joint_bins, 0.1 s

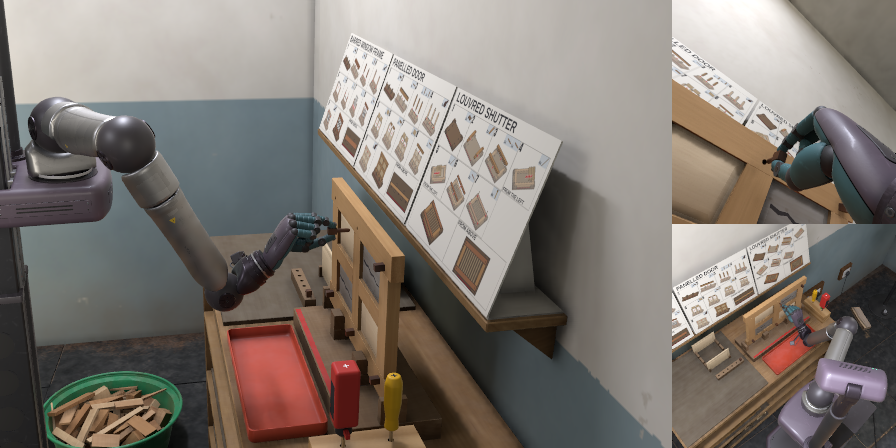R joints 69 84 27 88 -66 -97 -4, 563 -306 1092, 100 -6 -3, 3 0 100, 1, tips 15 36 124, 16 59 125, 7 44 66, -10 41 57, -21 40 52. Torso joints 841. Camera 156 -1708 1653, 27 90 -35, 96 -28 3

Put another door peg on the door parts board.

129 121 124 143 131 134 124 0 128 128 128 128 128 128 128 128 128 128 128 128 128 128 128 128
